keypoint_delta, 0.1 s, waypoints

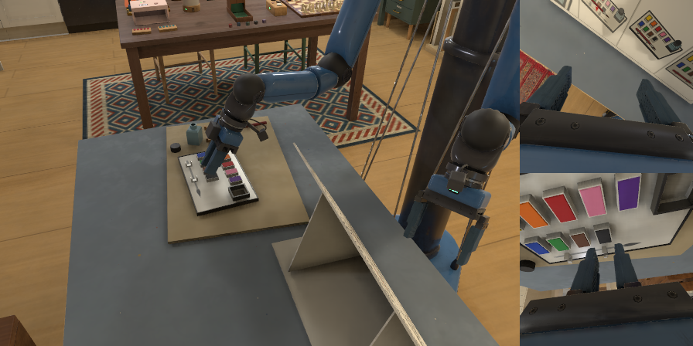R -137 623 831, -47 86 -17, 34 0 -94, 25. L 320 576 516, -30 87 -40, -67 11 74, 94. Base. Camera 1505, -1 62 79, 100 1 0

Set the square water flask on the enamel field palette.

R499500500501500502501500501 L499499499502501502502501502 B500500500
